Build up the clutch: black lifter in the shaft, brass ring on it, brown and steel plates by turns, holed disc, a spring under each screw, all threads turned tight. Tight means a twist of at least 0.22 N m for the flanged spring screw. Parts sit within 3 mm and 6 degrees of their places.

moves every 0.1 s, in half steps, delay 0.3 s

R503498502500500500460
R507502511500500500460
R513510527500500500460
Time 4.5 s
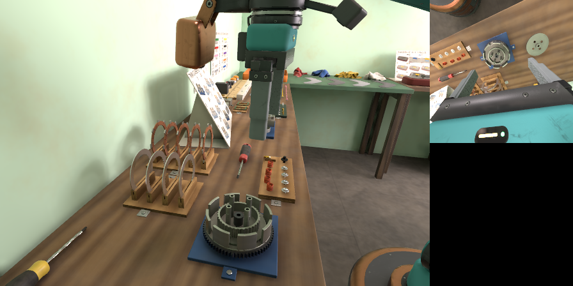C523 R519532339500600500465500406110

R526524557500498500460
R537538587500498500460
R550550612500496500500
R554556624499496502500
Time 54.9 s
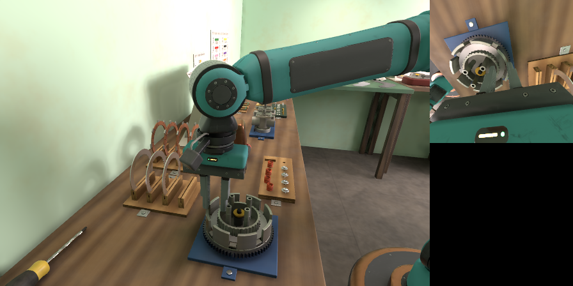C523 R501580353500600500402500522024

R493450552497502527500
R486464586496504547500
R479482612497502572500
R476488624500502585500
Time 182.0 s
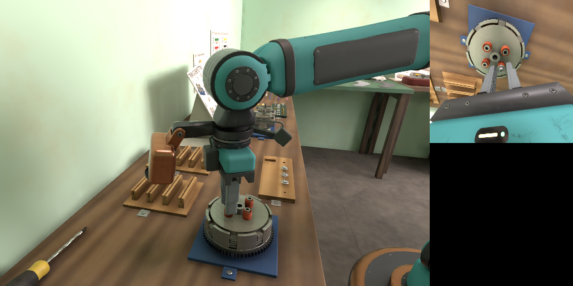C523 R507575347500600500533500406022

R503496502498362499500
R502498501498364499500
R502496501500364500500
R503496499500364500500
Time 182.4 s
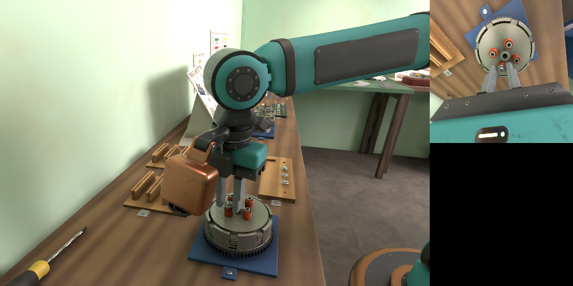C523 R507575347500600500592500461022

R503496499500364500500
R502496501500364500500
R502498501500364500500
R503498502500362500500
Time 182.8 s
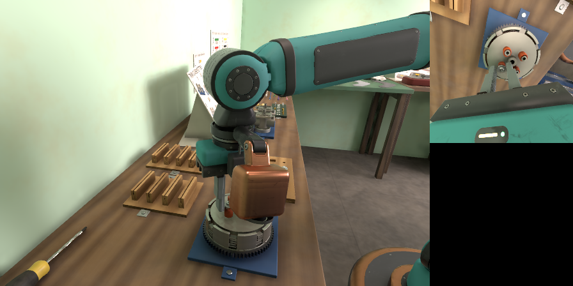C523 R507575347500600500591500542022

R503498502501370498500
R503496502501410498500
R502496501500454500500
hold
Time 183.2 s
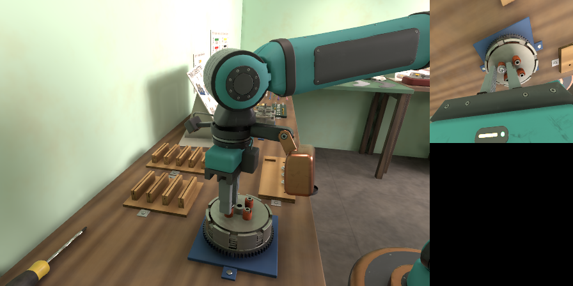C523 R507575347500600500530500595022

hold
hold
R503498499500548500478
R503498499500594500500
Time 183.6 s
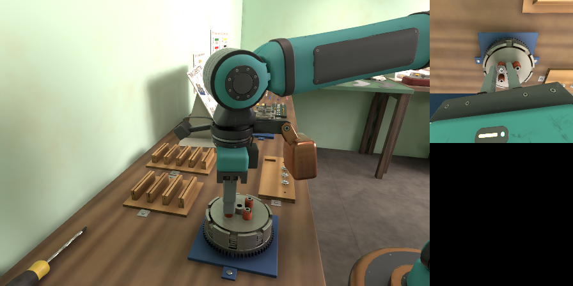C523 R507575347500600500500500600022

R502498501500628500500
R502498501500636500500
R502498501500638500500
R503498499500638500500
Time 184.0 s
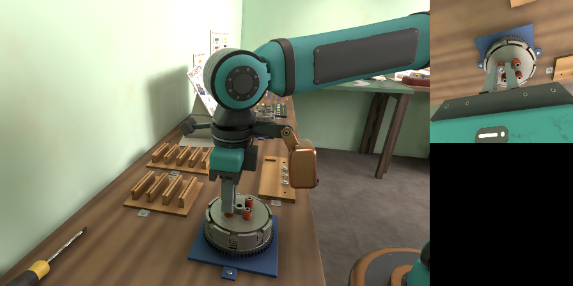C523 R507575347500600500533500594017

R503498499500636500500
R503498499500636500500
R503498499500636500500
R503498499500638500500
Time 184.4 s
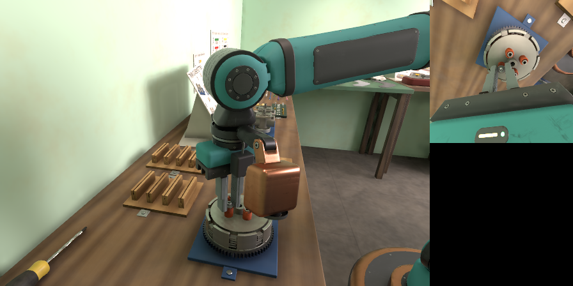C523 R507575347500600500592500539017

R502498501500638500500
R502498501499636502500
R502498501501636503500
R500498500502636501500
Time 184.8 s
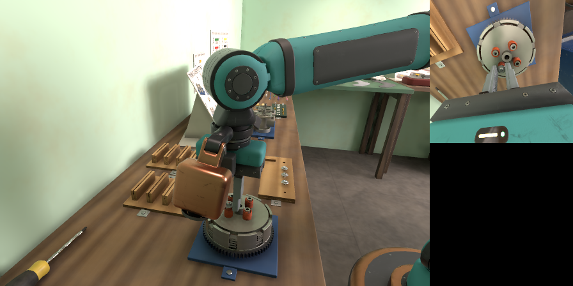C523 R507575347501600500591500458017

R500498500502638501500
R500498500502638501500
R500498500501636503500
R502498501501636503500
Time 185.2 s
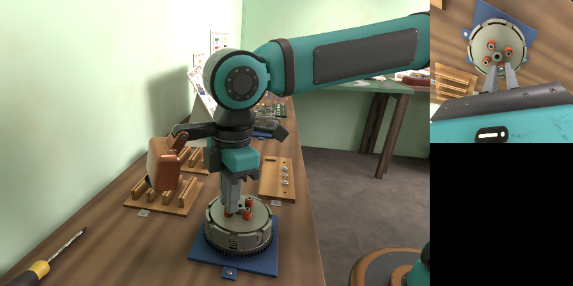C523 R507575347501600500530500405017

R502498501502636501500
R502498501502638501500
R502498501500638500500
R502498501500636500500
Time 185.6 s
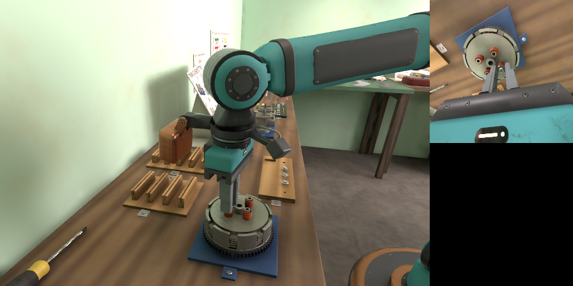C523 R507575347500600500450500414017

R502498501500636500500
R502498501500636500500
R502498501500638500500
R502498501500638500500
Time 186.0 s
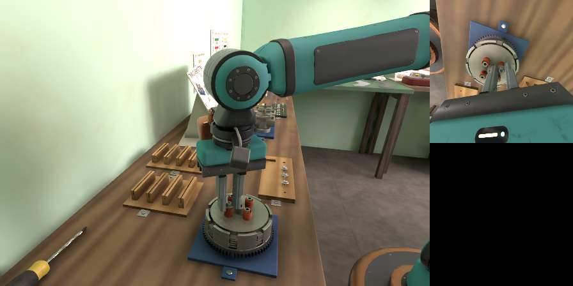C523 R507575347500600500402500480017

R502498501500638500500
R502498501500628500500
R502498501500590500500
R502498501500546500500
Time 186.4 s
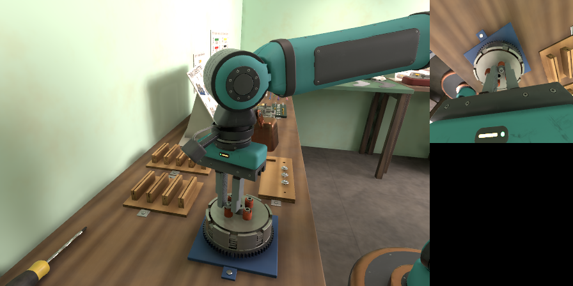C523 R507575347500600500419500559017

hold
hold
hold
R502496501500452500510
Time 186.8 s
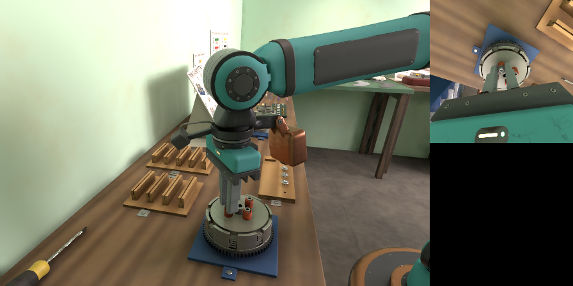C523 R507576347500600500458500591017

R503496499500406500506
R503496499500372500500
R504498500500364500500
R503498502500364500500
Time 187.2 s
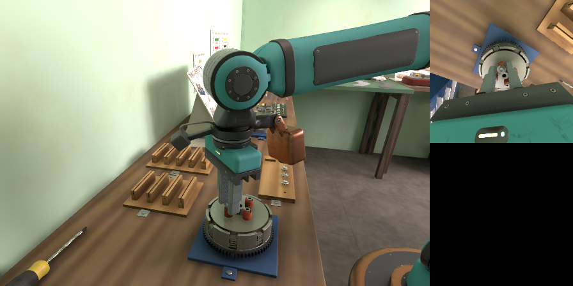C523 R507575347500600500446500584027

R503498502500362500500
R502496501500364500500
R502496501500364500500
R502496501500364500500
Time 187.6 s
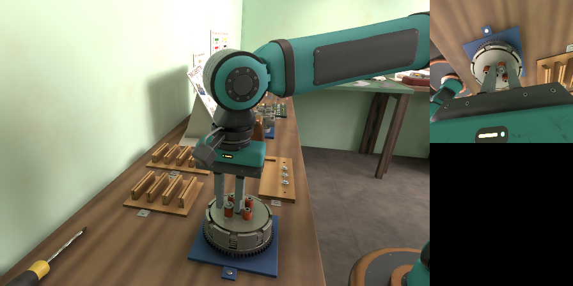C523 R507576347500600500402500518023

R503498502500362500500
R503496502499362502500
R503496502499364502500
R502496501499364502500
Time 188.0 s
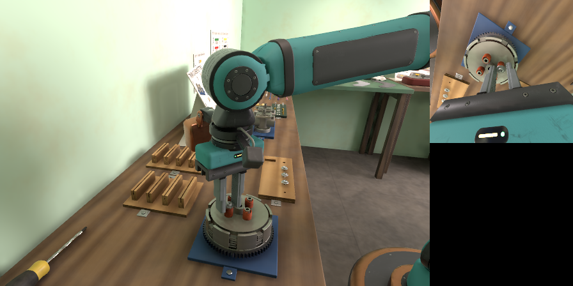C523 R507575347501600500420501439023

R503498499500364500500
R503498499500362500500
R502496501500362500500
R503496502498364499500
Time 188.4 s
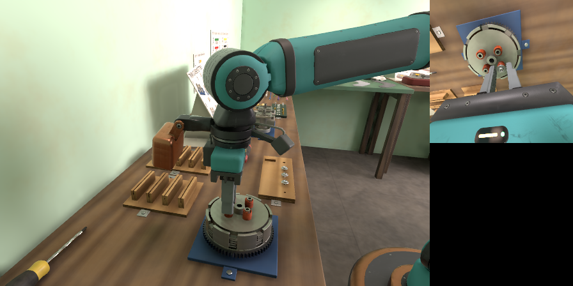C523 R507575347500600500492500400023

R503496502498364499500
R502498501498364499500
R502498501500362500500
R502498501500364500500
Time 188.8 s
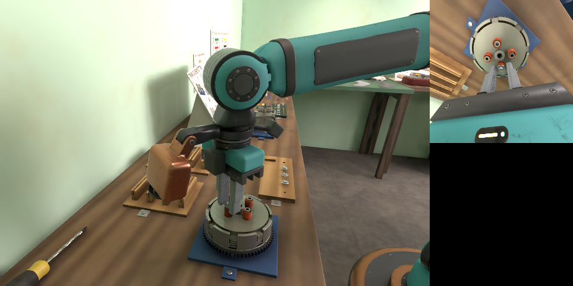C523 R507575347500600500568500427023

R503496502500364500500
R502496501500364500500
R502496501500362500500
R502498501500362500500
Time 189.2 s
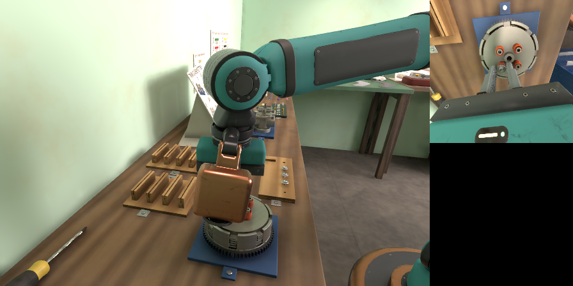C523 R507576347500600500600500502023

R502496501501364498500
R502496501501364498500
R502496501501372498500
R503498502500410500500
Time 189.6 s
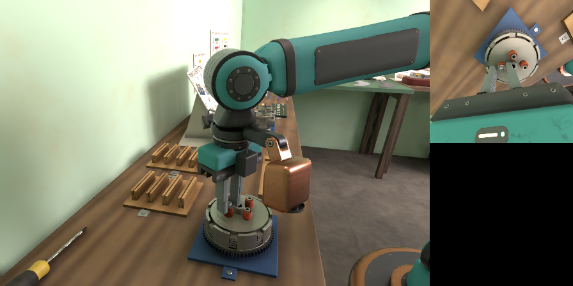C523 R507575347499600500566500575023

R503498502500454500500
hold
hold
hold
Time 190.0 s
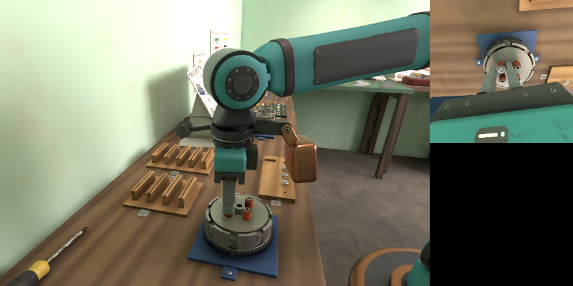C523 R507575347500600500503500600023

R503496499500546500477
R503496499500592500500
R503496499500628500500
R502498501500636500500
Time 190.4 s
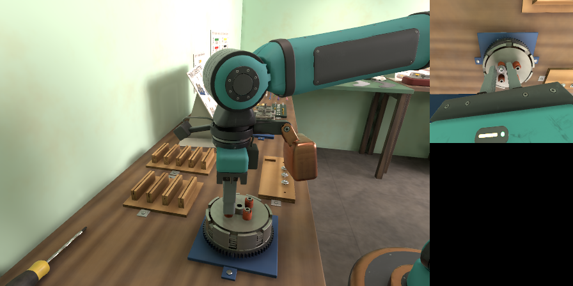C523 R507575347500600500501500600023

R502498501499638502500
R502498501499638502500
R503498499499638502500
R503498499499638502500
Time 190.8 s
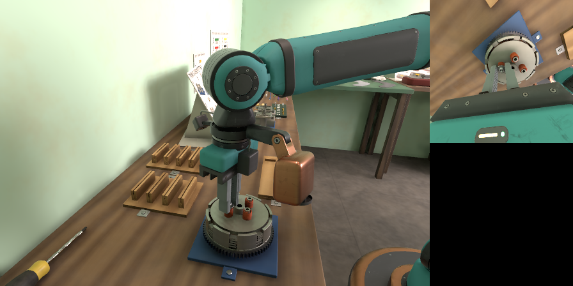C523 R507575347500600500568499574017

R503498499499638502500
R503498499499636502500
R503498499500636500500
R502498501502636501500
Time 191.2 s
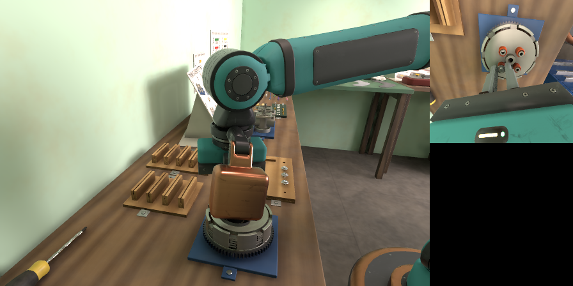C523 R507575347500600500600500498017

R500498500502636501500
R500498500501636503500
R500498500501638503500
R500498500501638503500
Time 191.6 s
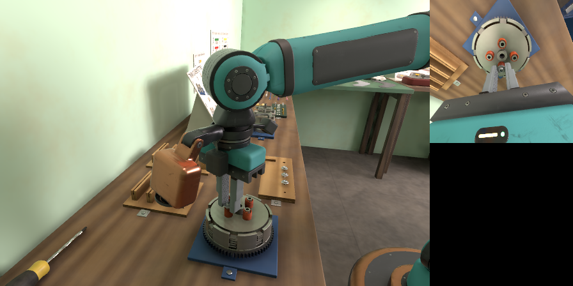C523 R507576347501600500566500425017

R500498500502638501500
R500498500502636501500
R502498501502636501500
R502498501502636501500
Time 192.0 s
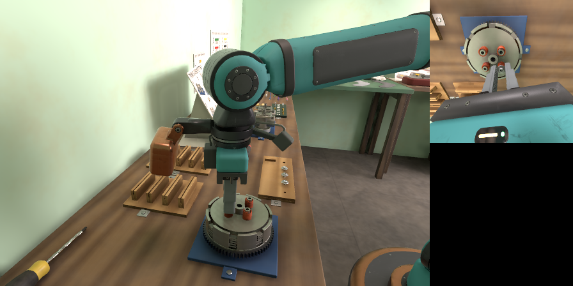C523 R507576347501600500489500401017

R502498501502636501500
R502498501502636501500
R502498501500638500500
R502498501500638500500
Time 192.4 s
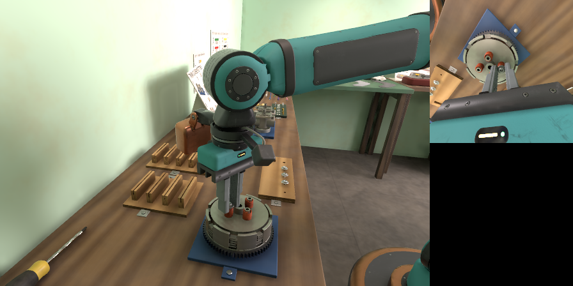C523 R507576347500600500419500441017

R502498501500638500500
R502498501500636500500
R502498501500636500500
R502498501500628500500
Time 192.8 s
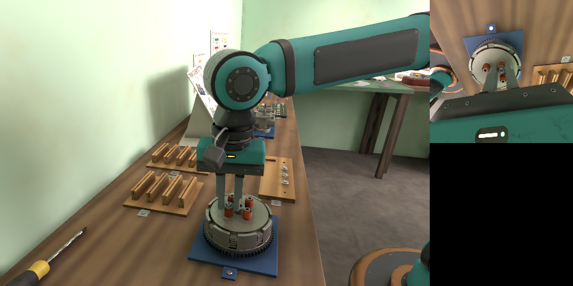C523 R507576347500600500402500521017

R502496501500590500500
R502496501500546500500
hold
hold
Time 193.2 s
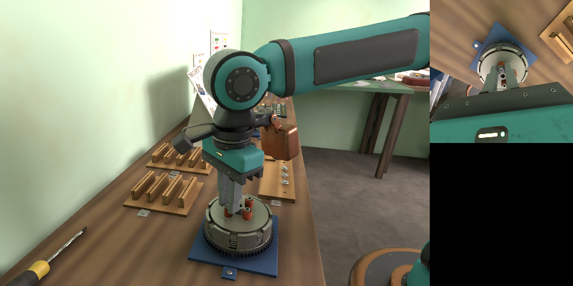C523 R507576347500600500447500585017

hold
R502496501500454500510
R502496501500408500505
R502498501500372500500
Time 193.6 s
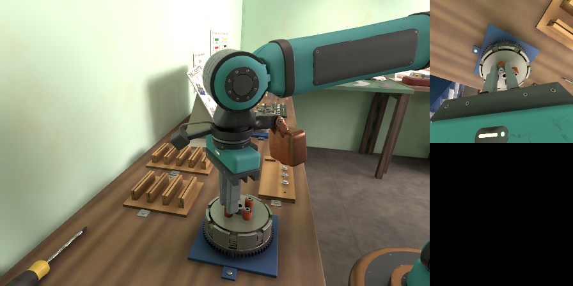C523 R507576347500600500458500591017

R504498500500364500500
R504498500500362500500
R504496500500362500500
R502496501500364500500
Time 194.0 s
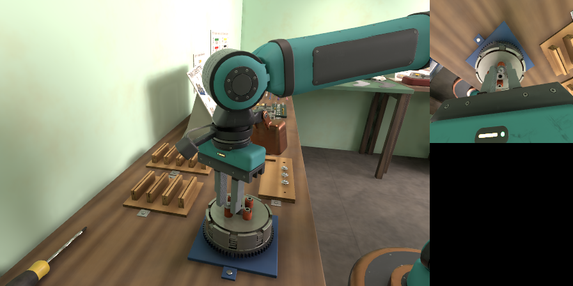C523 R507576347500600500417500556022

R502496501499364502500
R502498501499364502500
R503498502499362502500
R503498502500362500500
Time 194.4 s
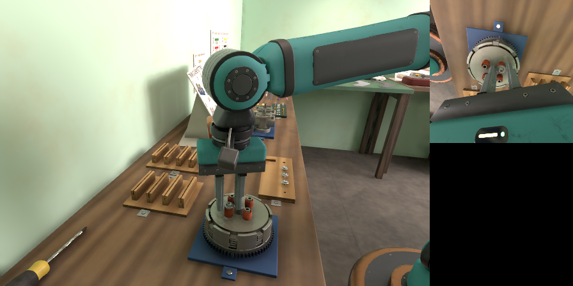C523 R507576347501600500403501477022

R502496501500364500500
R502496501500364500500
R502496501500364500500
R503498502500362500500
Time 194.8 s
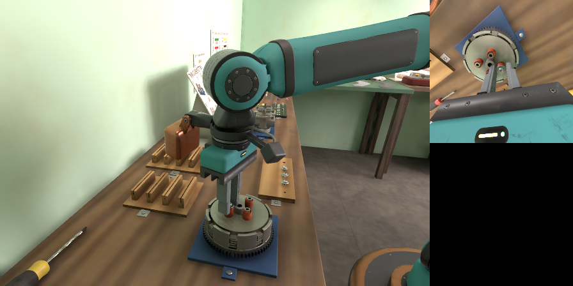C523 R507576347500600500453500412022

R503498502498364499500
R503498502498364499500
R502496501498364499500
R502496501499362502500
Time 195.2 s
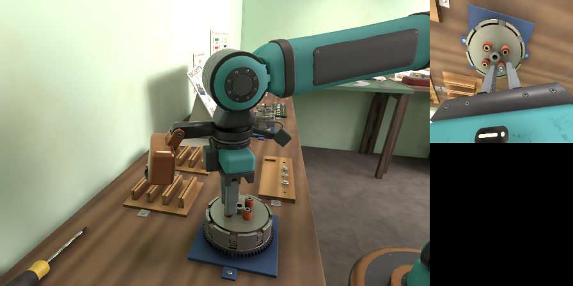C523 R507576347500600501533501406022

R503496499499362502500
R503498502500364500500
R502498501500364500500
R502498501499364497500
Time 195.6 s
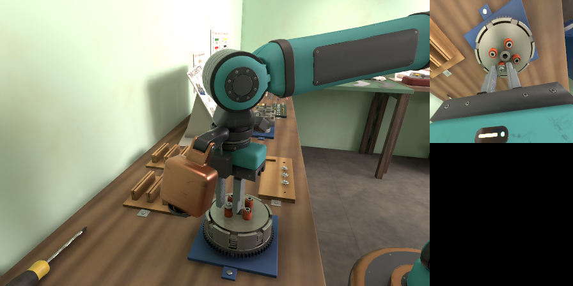C523 R507576347500600500592500461022

R502496501498364499500
R502496501500364500500
R502496501500362500500
R503496499500362500500
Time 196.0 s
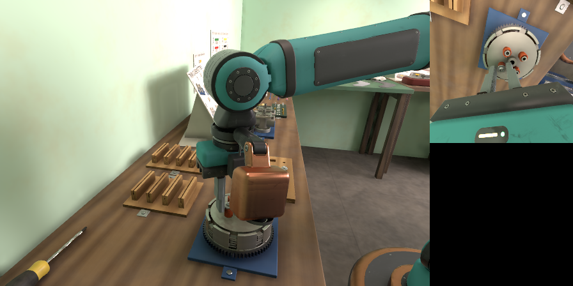C523 R507576347500600500591500542022

R503498499501370498500
R503498502500410500500
R503498502500454500500
hold
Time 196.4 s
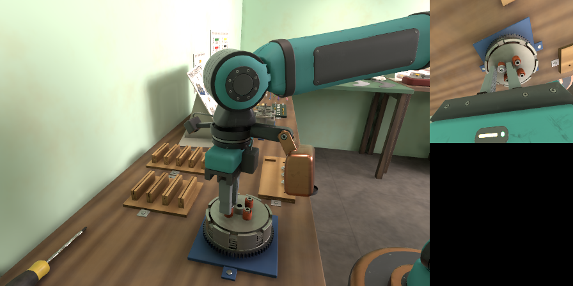C523 R507576347500600500529500596022

hold
hold
R502496501500548500478
R502496501500594500500
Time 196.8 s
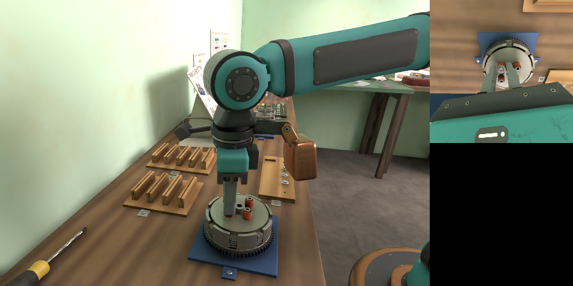C523 R507576347500600500500500600022

R502496501500628500500
R502496501500636500500
R502496501500638500500
R502496501500638500500
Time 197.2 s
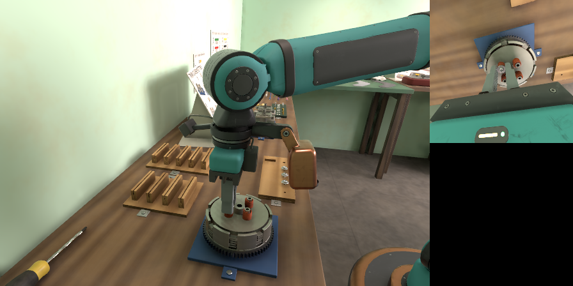C523 R507576347500600500533500595017

R502496501500636500500
R503498499500636500500
R503496499502636501500
R503496499502638501500
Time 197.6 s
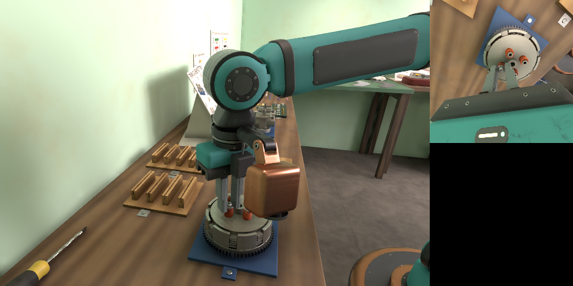C523 R507576347500600500592500539017

R502496501500638500500
R502496501499638502500
R502498501499636502500
R502498501501636503500
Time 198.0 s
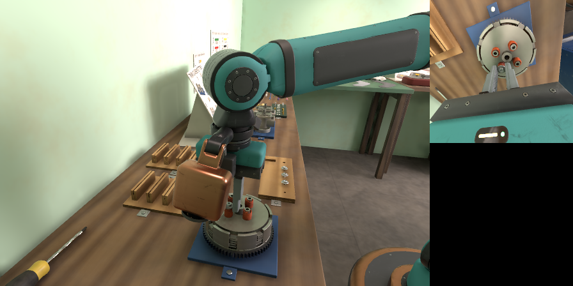C523 R507576347501600501591500458017

R502496501502636501500
R502496501502636501500
R502496501502636501500
R502496501502638501500
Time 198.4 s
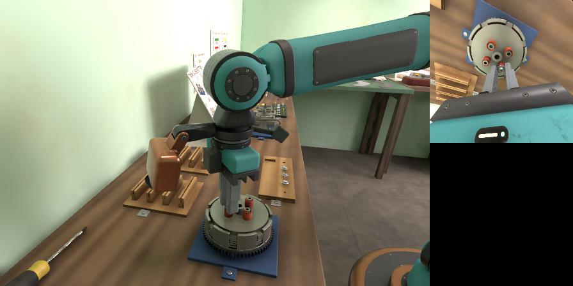C523 R507576347500600500530500405017

R502498501502638501500
R502498501502638501500
R502496501500636500500
R502496501500636500500
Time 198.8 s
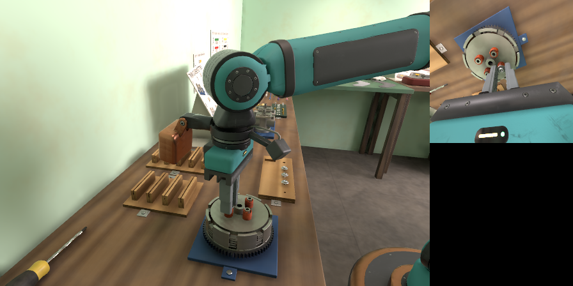C523 R507576347500600500449500414017

R502496501500636500500
R502496501500636500500
R502498501500638500500
R502498501500638500500
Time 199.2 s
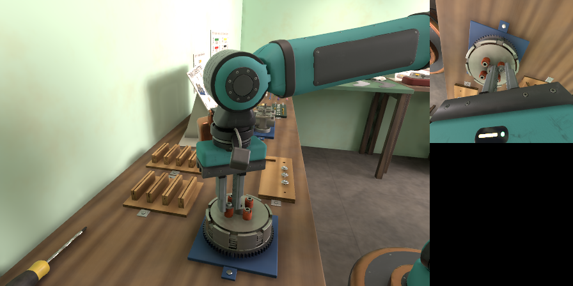C523 R507576347500600500402500479017

R502496501500638500500
R502496501500628500500
R502496501500590500500
R502496501500546500500
